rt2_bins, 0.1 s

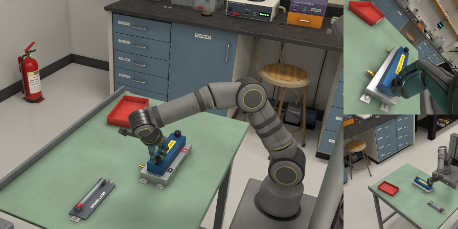R 455 82 84, 0 1 -100, -19 -98 -1, 19, tips 13 23 104, 18 56 105, 3 52 105. Base. Camera 43 1015 842, 32 -80 -50, -92 -40 5

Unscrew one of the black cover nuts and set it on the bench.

0 128 128 128 128 127 173 246 128 130 128 128 127 128 128 128 128 128 128 128
